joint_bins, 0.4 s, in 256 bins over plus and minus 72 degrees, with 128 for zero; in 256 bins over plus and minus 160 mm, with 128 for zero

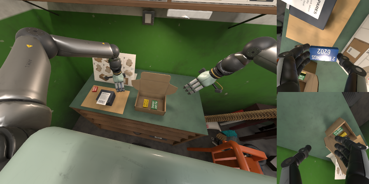R joints 95 56 -92 100 -74 12 0, 559 -248 1058, 10 32 -94, -73 66 15, 65, tips 0 -42 145, 23 41 147, 0 41 147, -23 41 147. L joints 100 35 -123 88 -64 10 -17, 570 255 935, -2 0 -100, 94 35 -2, 75, tips 0 49 145, 23 -43 146, 0 -44 147, -23 -43 147. Torso joints 813. Base. Head 11 54. Camera 127 14 1529, 57 12 -82, 20 -98 0

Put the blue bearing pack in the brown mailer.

128 128 128 128 128 128 128 132 128 128 128 128 128 128 128 128 128 128 128 128 128 129 132 148 126 119 140 122 128 128 128 128 128 128 128 128 128 128 128 128 128 128 128 128 128 128
